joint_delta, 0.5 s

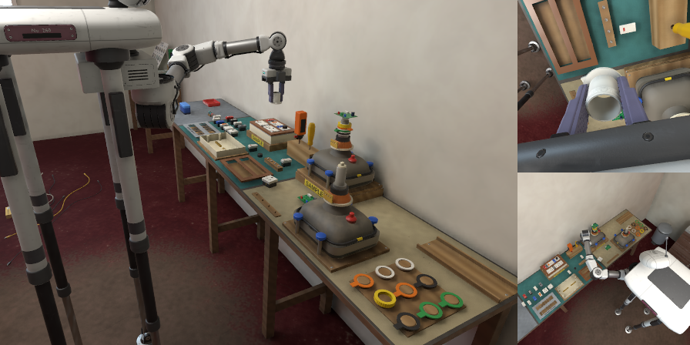R joints -62 107 80 90 72 99 60, 751 128 1104, 0 -1 -100, 100 -2 0, 34. Torso joints 662. Base. Camera 13 -1155 1470, 42 80 -43, 89 -45 2

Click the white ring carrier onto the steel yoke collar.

R500500500500500500500488 B486399500
